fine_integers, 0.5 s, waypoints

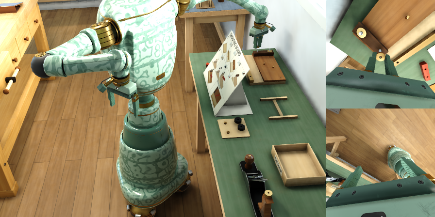R 329 -380 298, -1 0 -100, -99 -15 1, 110. L 234 740 94, 0 0 -100, -20 -98 0, 24. Base. Camera 1286 -1091 1157, -58 56 -59, 72 70 -4
32888,-37963,29822,23794,-20384,-139,11000,23388,73990,9444,31253,-3127,8,2398,0,0,0

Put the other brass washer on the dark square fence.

32903,-37995,29808,23796,-20386,-142,11000,23800,74085,9033,31251,-3117,38,0,-6,-10,1
